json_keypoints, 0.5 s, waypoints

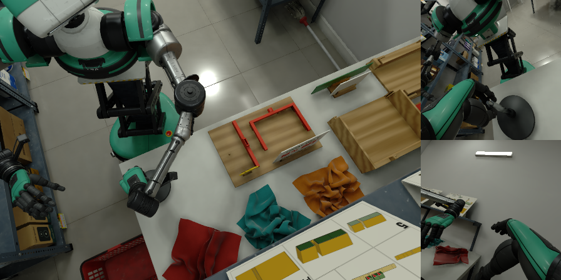R 563 -96 1043, 42 74 -52, 54 26 80, 96, tips 15 -12 123, 21 106 124, 4 106 125, -13 107 122, -28 104 102. L 525 149 955, 0 -1 -100, 83 55 -1, 5, tips 13 -37 124, 24 -63 126, 5 -51 122, -10 -43 56, -22 -41 51. Base. Camera 687 364 1791, -33 3 -94, 9 100 0
{"right": {"points": [512.2, -184.6, 1106.0, 531.3, -110.5, 996.9, 594.2, -80.8, 1089.7], "thumb": [15.0, -12.0, 123.1], "index": [21.1, 105.7, 124.2], "middle": [4.0, 106.2, 125.3], "ring": [-12.5, 106.7, 121.6], "little": [-28.1, 104.4, 102.2]}, "left": {"points": [524.9, 150.1, 1074.7, 535.1, 156.2, 954.7, 514.1, 142.3, 954.8], "thumb": [13.4, -36.6, 123.8], "index": [24.1, -62.8, 126.3], "middle": [5.4, -50.9, 122.2], "ring": [-10.4, -43.2, 55.7], "little": [-21.8, -41.5, 51.0]}, "base": [0.0, 0.0, 0.000]}

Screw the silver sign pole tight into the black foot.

{"right": {"points": [511.1, -183.8, 1107.0, 530.3, -109.8, 997.8, 593.2, -80.1, 1090.7], "thumb": [14.9, -11.9, 123.1], "index": [21.1, 105.6, 124.3], "middle": [3.9, 106.2, 125.3], "ring": [-12.6, 106.7, 121.6]}, "left": {"points": [520.3, 157.1, 1114.0, 538.6, 172.6, 994.0, 502.6, 142.0, 993.9], "thumb": [14.3, -24.8, 124.2], "index": [24.0, -71.5, 125.6], "middle": [6.1, -70.6, 124.6], "ring": [-10.4, -41.2, 59.7], "little": [-21.8, -40.5, 54.0]}, "base": [0.1, -0.1, 0.000]}
